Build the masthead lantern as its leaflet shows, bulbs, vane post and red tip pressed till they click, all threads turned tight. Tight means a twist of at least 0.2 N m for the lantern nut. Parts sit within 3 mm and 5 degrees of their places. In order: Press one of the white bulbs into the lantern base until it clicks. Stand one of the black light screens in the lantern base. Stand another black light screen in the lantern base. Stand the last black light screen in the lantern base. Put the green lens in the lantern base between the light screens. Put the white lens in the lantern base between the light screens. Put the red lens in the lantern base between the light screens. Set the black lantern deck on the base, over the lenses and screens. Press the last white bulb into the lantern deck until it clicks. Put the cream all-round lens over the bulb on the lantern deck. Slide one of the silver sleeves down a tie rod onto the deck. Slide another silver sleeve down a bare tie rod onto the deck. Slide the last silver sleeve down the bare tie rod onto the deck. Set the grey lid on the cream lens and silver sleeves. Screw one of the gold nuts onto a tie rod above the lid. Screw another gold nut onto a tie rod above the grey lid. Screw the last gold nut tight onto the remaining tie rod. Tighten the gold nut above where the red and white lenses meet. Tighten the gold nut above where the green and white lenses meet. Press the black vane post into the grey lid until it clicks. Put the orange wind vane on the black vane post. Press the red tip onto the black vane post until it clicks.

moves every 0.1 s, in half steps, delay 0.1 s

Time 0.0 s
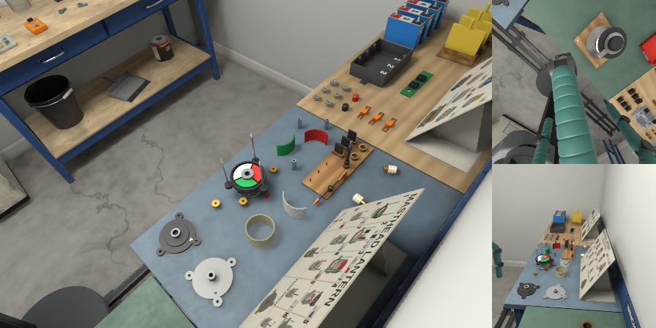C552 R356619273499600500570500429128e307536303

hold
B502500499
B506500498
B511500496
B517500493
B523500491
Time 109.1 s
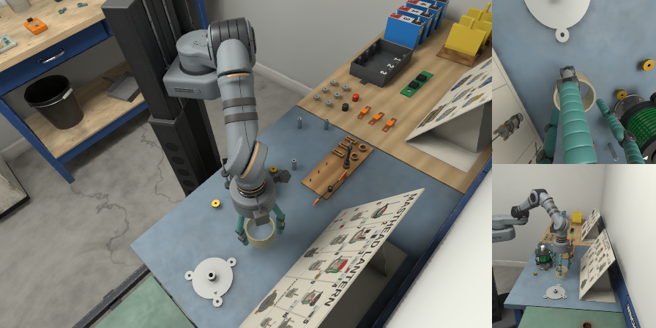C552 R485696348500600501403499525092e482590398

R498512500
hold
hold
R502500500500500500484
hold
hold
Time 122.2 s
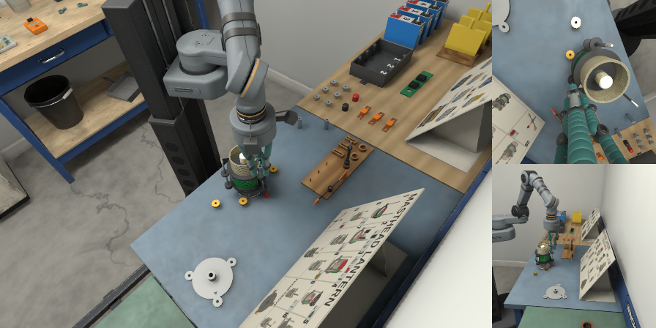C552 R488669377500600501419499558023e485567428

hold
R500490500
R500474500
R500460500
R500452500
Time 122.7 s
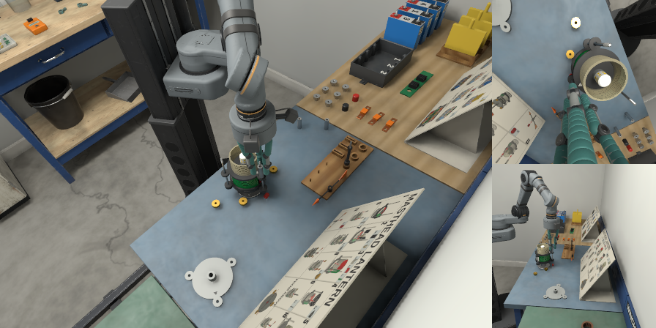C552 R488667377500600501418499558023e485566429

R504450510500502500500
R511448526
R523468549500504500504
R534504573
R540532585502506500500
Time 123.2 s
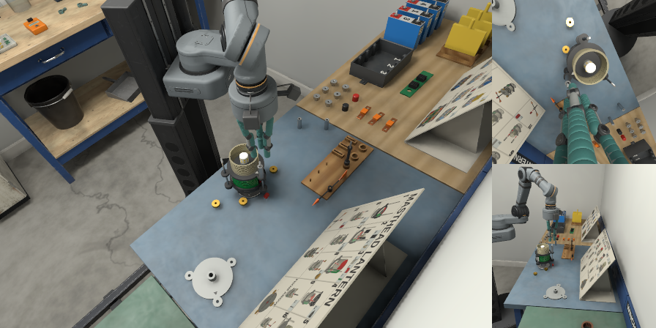C552 R491655383500600500420500559024e485561438

R542542587502506500500
R540542587500506500500
R540540587500506500500
R540540587
R540540587500504500500
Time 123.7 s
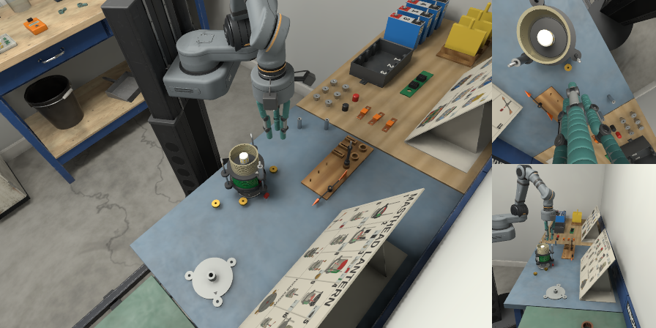C552 R502665406500600500423500564027e490559454

R540540587500506500500
R540540587502506500500
R540542587502504500500
R540542587500504500500
R538542583500506500500
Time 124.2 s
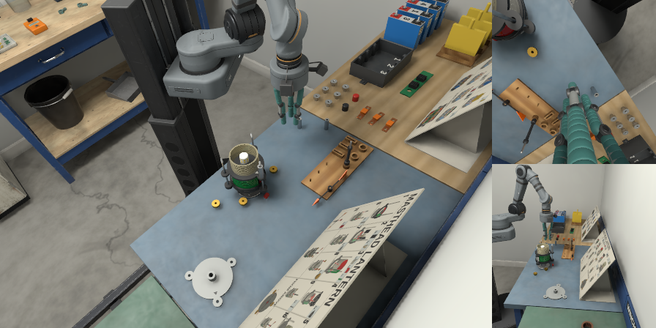C552 R513676430499600500426499567027e495560465

R534544575
R526544555500504498500
R513536528e518518507
R504522510
hold
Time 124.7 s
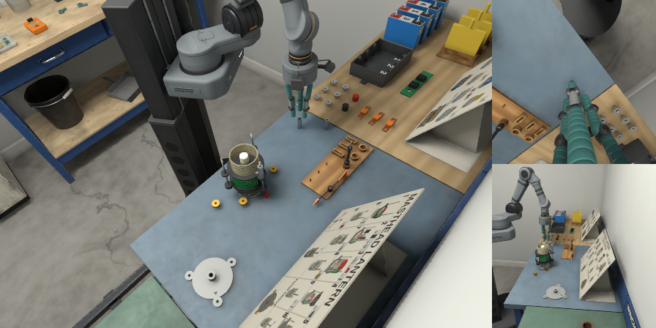C552 R521688446499600500428500570027e503563470

hold
hold
hold
R500508496
R500520494502500502500
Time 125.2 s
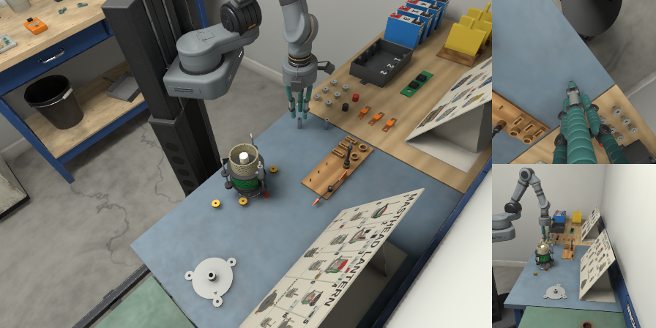C552 R521689447500600500428500570027e503564470

R500528494
R502530496
R500524500
R500518502
R500510502
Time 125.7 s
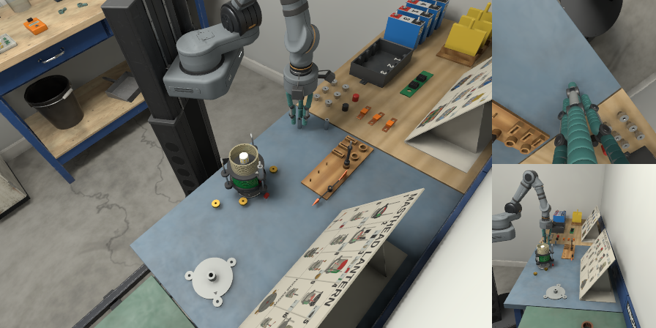C552 R522695446499600501428499570027e507568465

hold
hold
R500500500500500500473
hold
hold
hold
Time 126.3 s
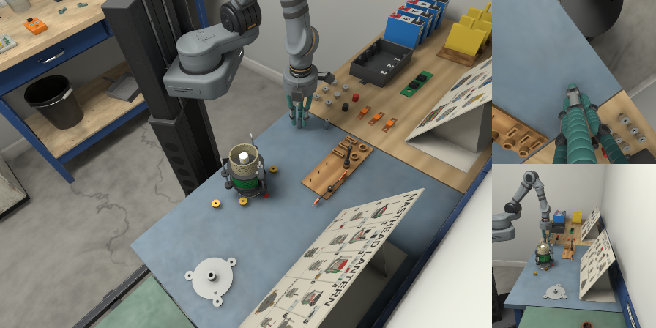C552 R522697446499600501428499570022e508569464

hold
hold
hold
hold
hold
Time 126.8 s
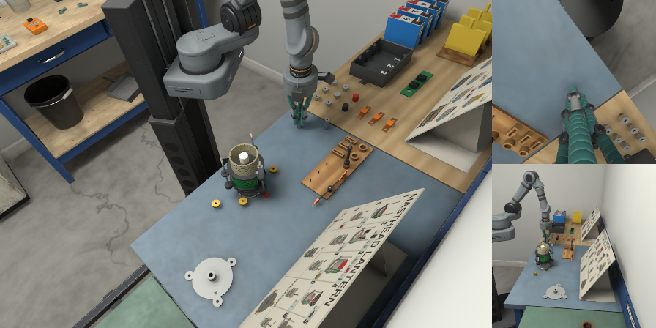C552 R522697446499600501428499570012e508569464

hold
R498474496
R492448490
R477430475
R461424457500502500500
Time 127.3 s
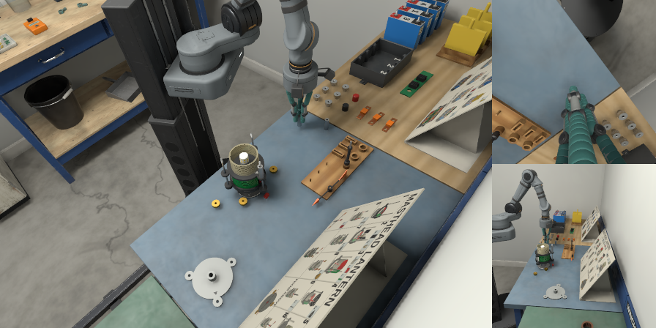C552 R521691445499600500428499570012e504566467

R450426441
R444432432
R442436432
R440436430
R440434432
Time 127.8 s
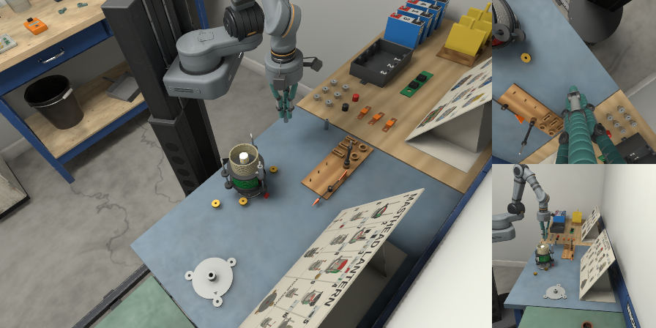C552 R508672430500600500429500570012e491558470

R442434432502502502500
R442436430
R442438430
R442442432
R444450436500500500500
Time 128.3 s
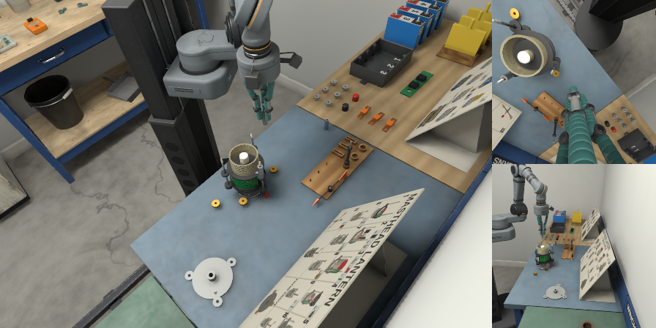C552 R492654412500600501430499571012e486557465

R461482457
R483512479
R494516492
R498508498
hold
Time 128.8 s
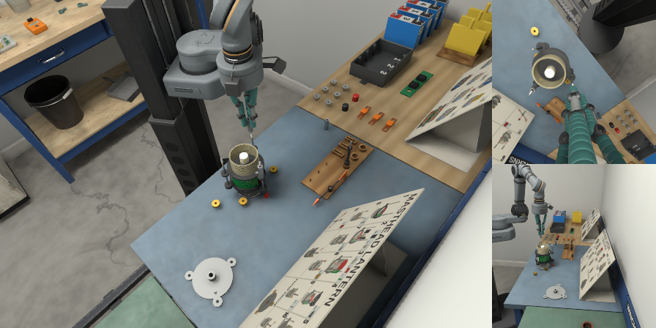C552 R484650403500600501430499571012e483557457

R500500500
hold
R502508502
R502518502
R500520502
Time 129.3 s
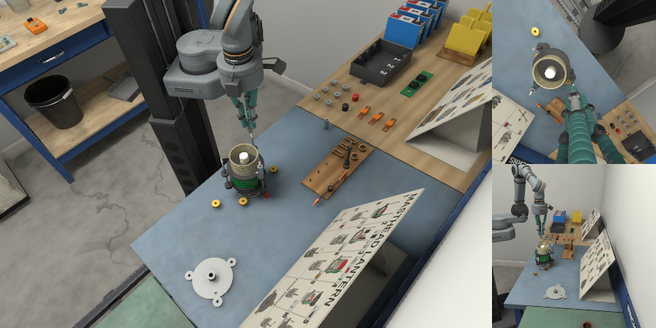C552 R484651403500600501430499571012e483557457

R500516500
R500508500
hold
hold
R500514500
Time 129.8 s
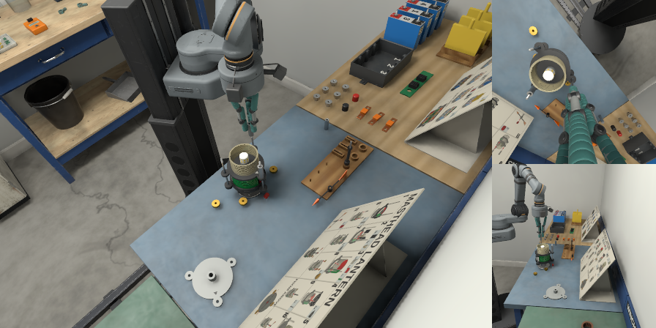C552 R484654403500600501430499571012e484557456

R500530500
R500540500
R500542500
R498542500
R498540500
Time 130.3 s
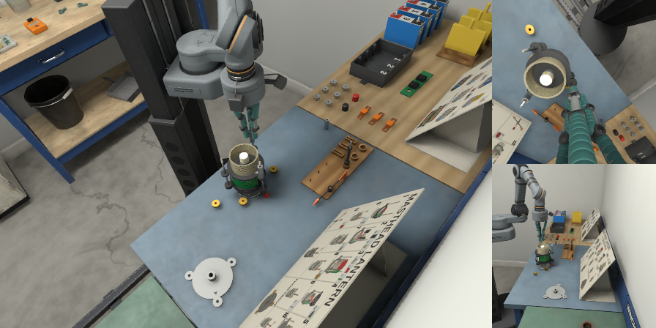C552 R484662403500600501430499571012e484559452

R498532500
R498520500
hold
hold
hold
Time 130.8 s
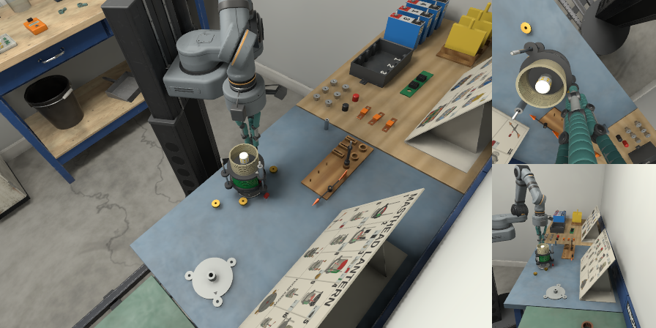C552 R484669403500600501430499571012e484560449

R498504500500500500511
hold
hold
hold
R502496502
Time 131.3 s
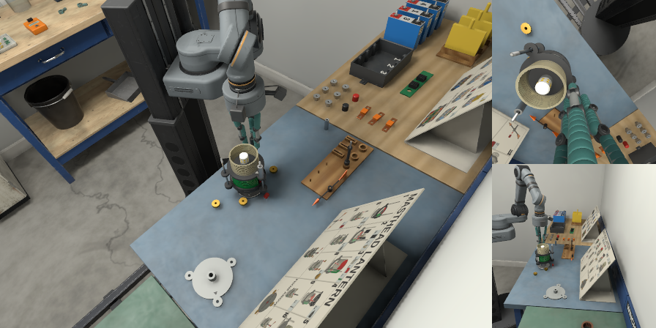C552 R484670403500600501430499571023e484560449

R502482500
R500468500
R500456500
R502452502
R512448508
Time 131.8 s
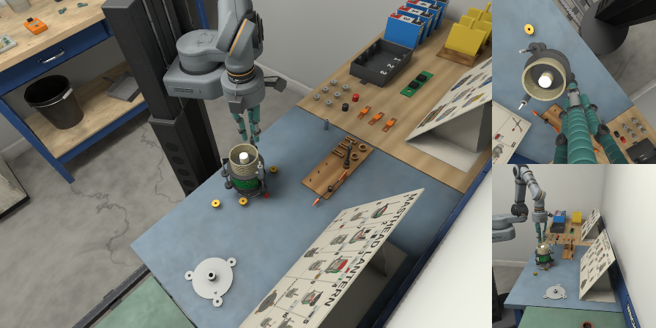C552 R484662403500600501430499571023e484559453

R528452517500500500504
R549484533
R569518548
R579538552
R579542552
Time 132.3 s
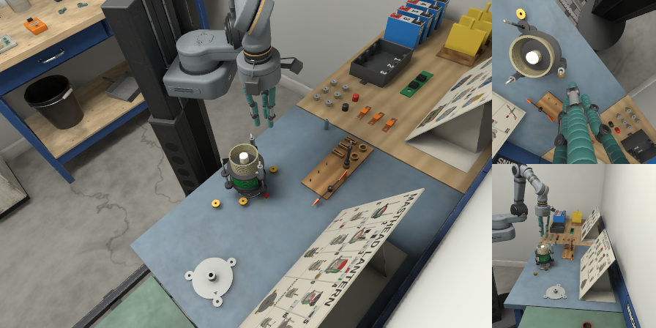C552 R496658411499600500430499571027e486557462

R575542552
R575542552500498498500
R577542552
R577542552
R575542552
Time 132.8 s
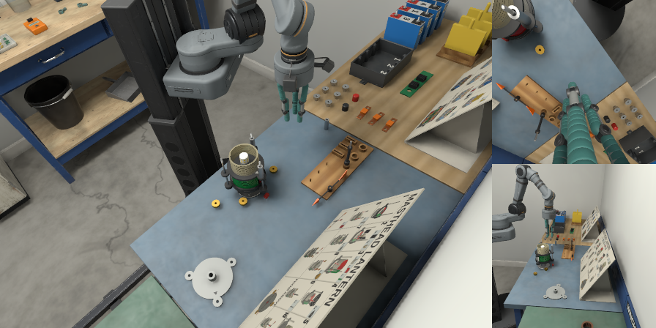C552 R517670425499600501429499570027e495559465

R575540552
R577540552
R575542550500498498500
R567546546
R557546538
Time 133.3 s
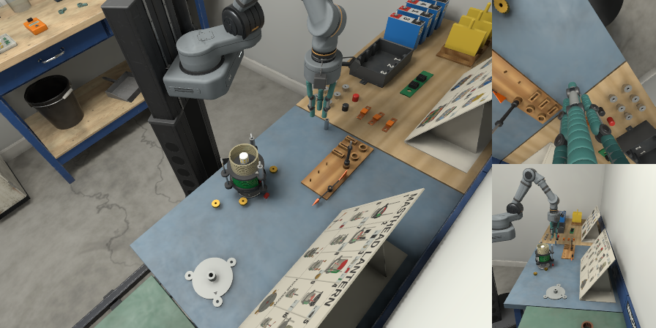C552 R537681438499600500428499570027e507565467

R535540523
R514528508
R504514500
R500504500
hold
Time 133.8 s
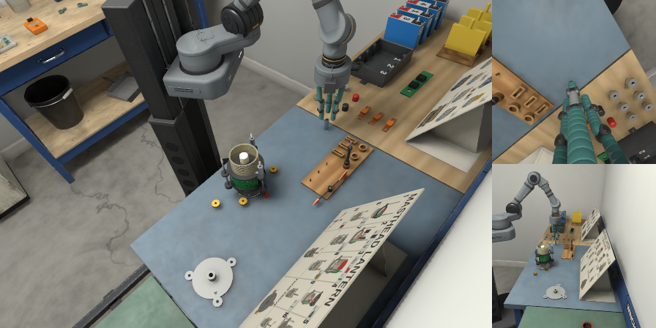C552 R544689442500600500428499570027e516570467

hold
R498516496
R498532492e510520490
R498534494
R500528498
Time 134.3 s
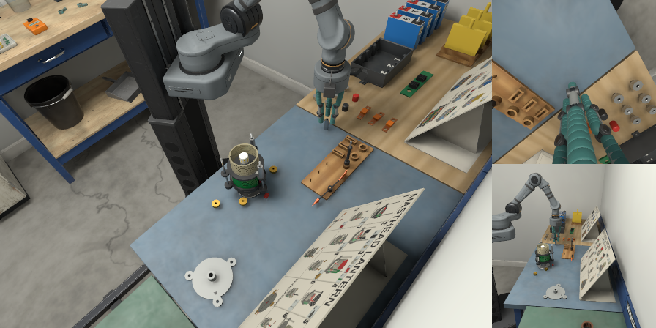C552 R544693442500600501428499570027e517572465

R500516500
R498506500
hold
R500500500500500500473
hold
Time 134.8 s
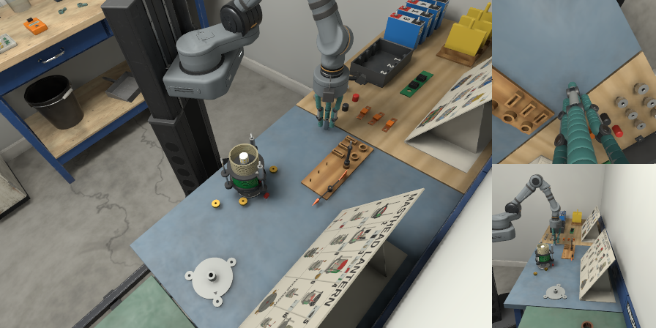C552 R543696442500600500428500570027e518575464

hold
hold
hold
hold
hold
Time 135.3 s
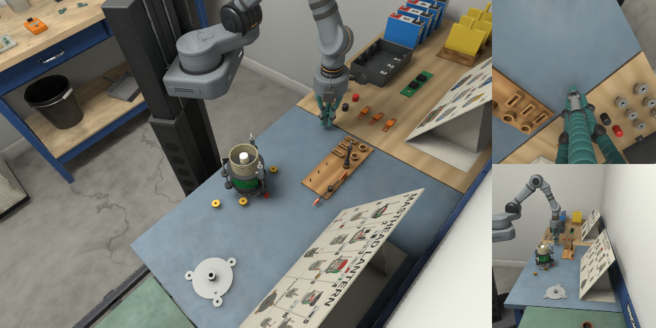C552 R543696442500600501428499570012e518575464

hold
hold
hold
R498476500
R494448496
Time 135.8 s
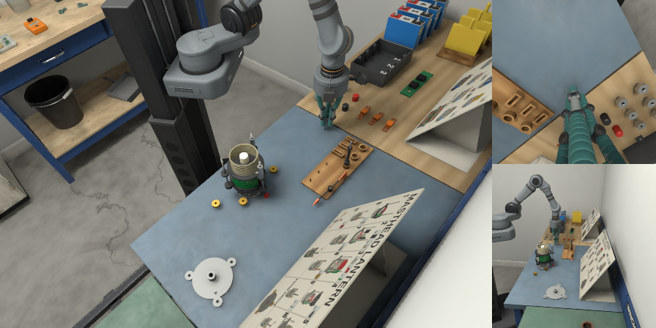C552 R543696442500600501428499570012e518575464

R480426485
R465418473
R449422459
R435434450
R426446444
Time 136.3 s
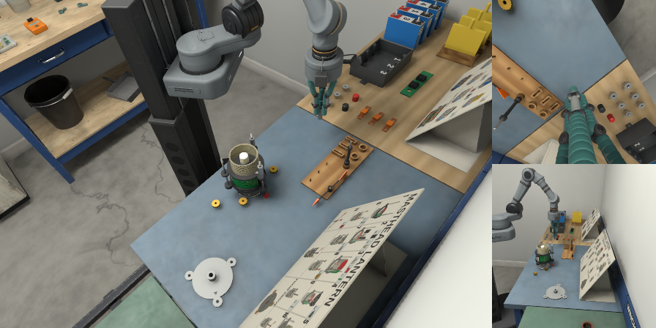C552 R535676435501600500428500570012e507564468

R422456440500502502500
R420458438
R420458438
R420460440
R420460440
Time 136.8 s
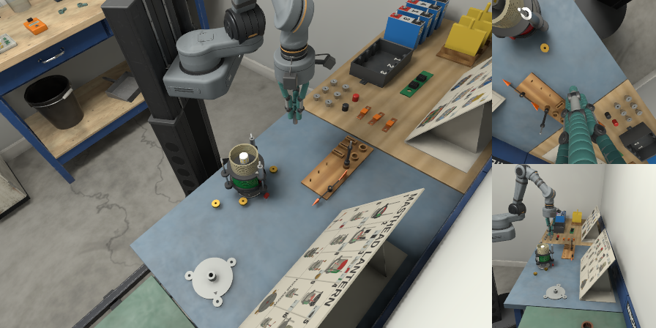C552 R513664419501600500429500570012e494559465

R422460440
R422460440
R422460438
R422458440
R420458440
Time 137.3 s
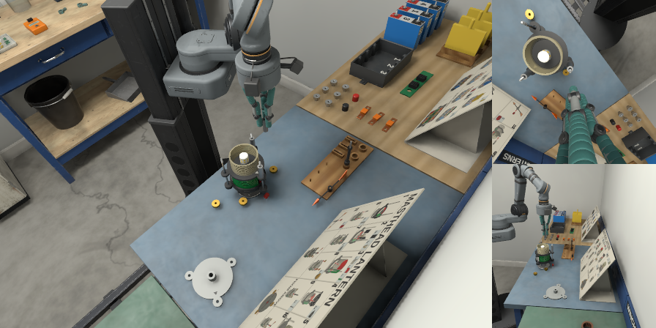C552 R491652403500600500429500571012e486557458

R422460440500502502500
R422462440
R422470440
R428500444
R439530452
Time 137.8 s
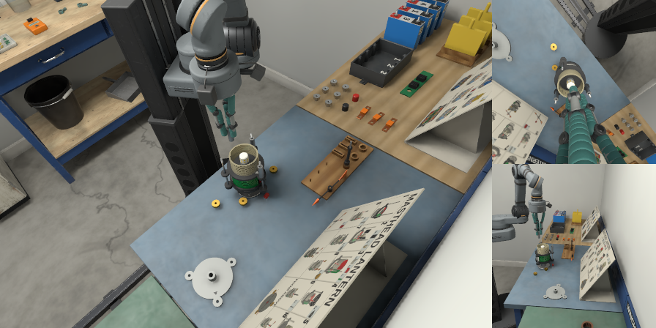C552 R470643388500600501430499571012e479558446

R465540473
R488536490
R500520500
R502506502
hold
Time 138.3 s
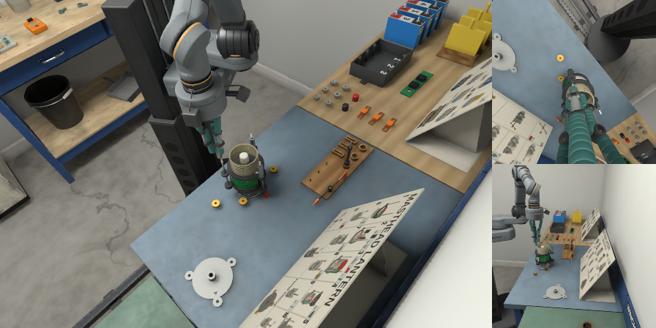C552 R463651383500600501430499571012e475560437

hold
R502508500
R504516500
R504518500
R500514500
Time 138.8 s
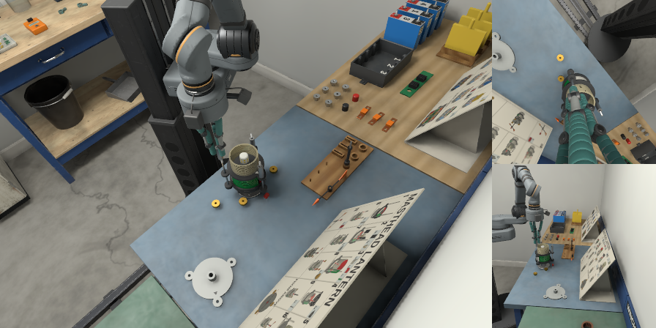C552 R464653383500600501430499571012e475560437

hold
R500502502
hold
hold
R500514500
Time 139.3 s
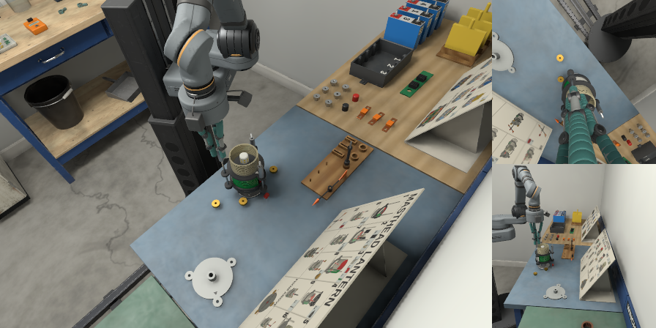C552 R464654383500600501430499571012e475561437

R500530500
R500540500
R500542500
R500544500
R500540500
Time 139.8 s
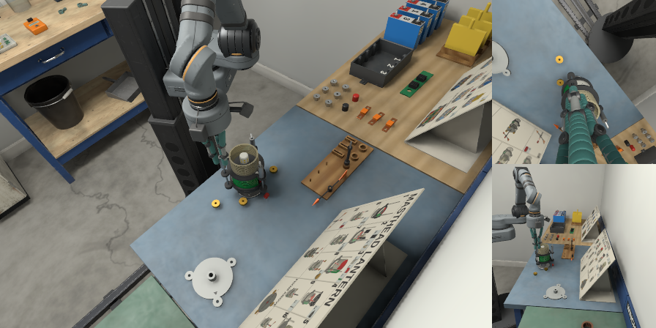C552 R464663383500600501430499571012e474562434

R500530500
R500518502
hold
R500502500
hold
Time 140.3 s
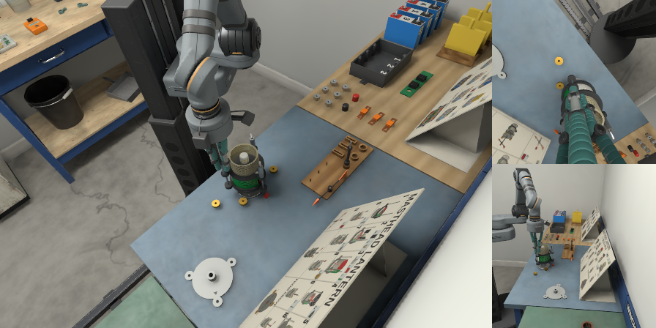C552 R464669383500600501430499571012e474564431

hold
R500502500500500500511
hold
hold
hold
R498490500
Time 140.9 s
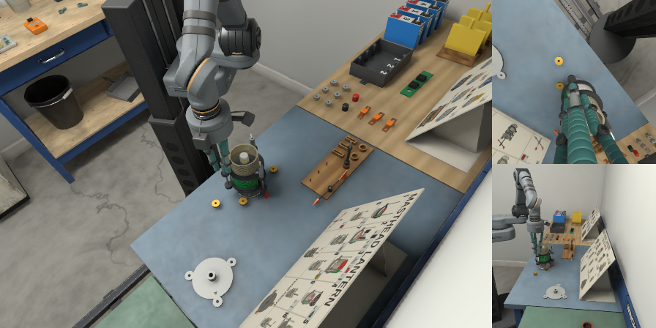C552 R464669383500600501430499571023e474564431

R500474500
R500460500
R500452500
R498450488
R495454468
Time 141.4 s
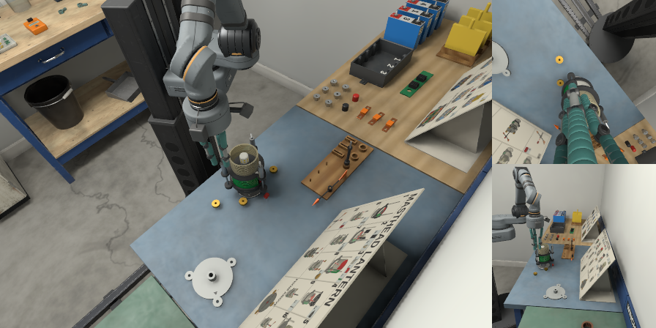C552 R464661383500600500430500571023e474562435

R492480444
R488522424
R487550412500500500513
R487556408
R487556410
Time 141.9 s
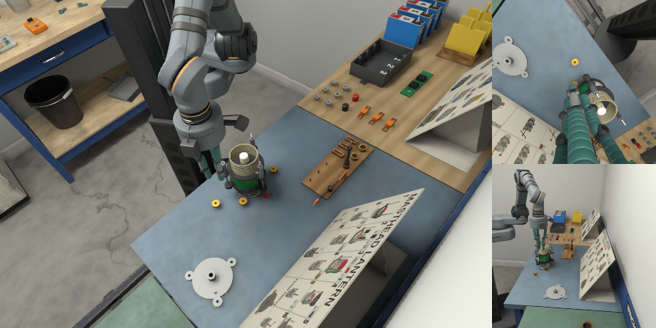C552 R461660367499600501430499571023e471567421

R487556410
R487558408
R487558408496498498500
R487558408
R487556410
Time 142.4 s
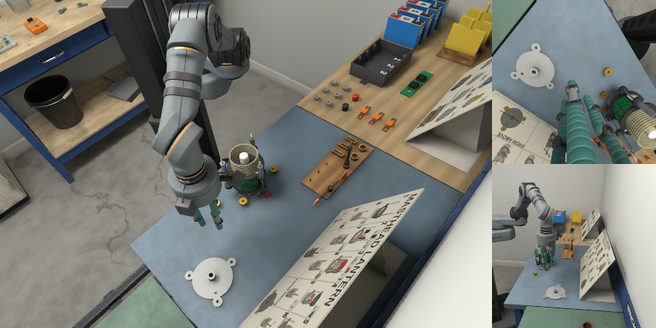C552 R457675343500600502429499571036e465583397

R486558414
R488560420
R492554440
R495542468
R498526488
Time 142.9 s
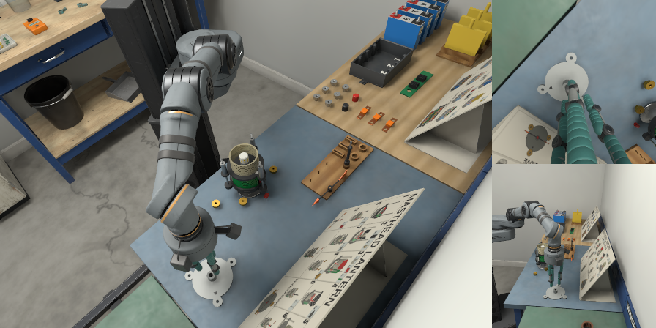C552 R453690322500600501429499571036e458604378

hold
hold
hold
hold
R500516496
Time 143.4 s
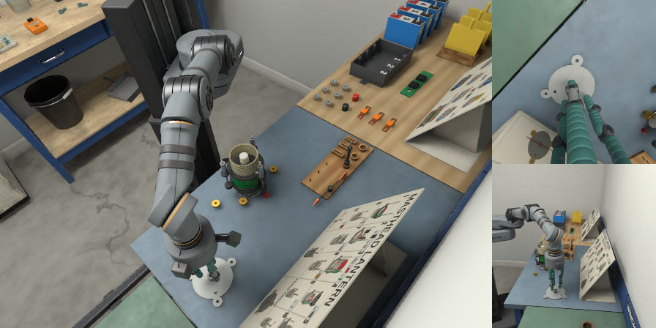C552 R453694320500600500429500571036e457606377

R500530494
R500534496502498502500
R498528498
R498516500500500500500
hold
